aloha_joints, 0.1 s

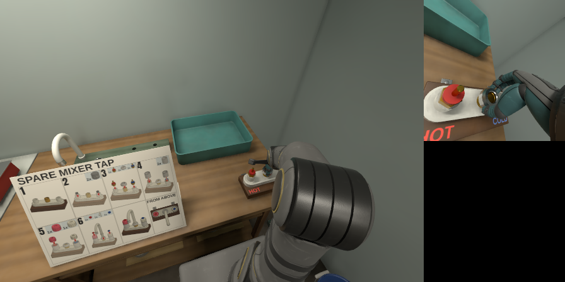R joints 45 -1 10 134 -14 11 17, 376 -218 85, -1 0 -100, 78 -63 -1, 35, tips 11 16 104, 20 63 105, 5 63 105. Torso joints 478. Base. Camera 18 133 656, 70 -22 -68, -30 -95 0
[0.786, -0.018, 0.175, 2.343, -0.246, 0.187, 0.294, 0.43, 0.011, 0.016, 0.104, 0.020, 0.063, 0.105, 0.005, 0.063, 0.105, 0.478, 0.000, 0.000, 0.000]

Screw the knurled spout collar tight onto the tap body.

[0.780, -0.005, 0.265, 2.326, -0.852, 0.330, 1.144, 0.24, 0.017, 0.038, 0.099, 0.018, 0.052, 0.103, 0.004, 0.053, 0.103, 0.478, 0.000, 0.000, 0.000]
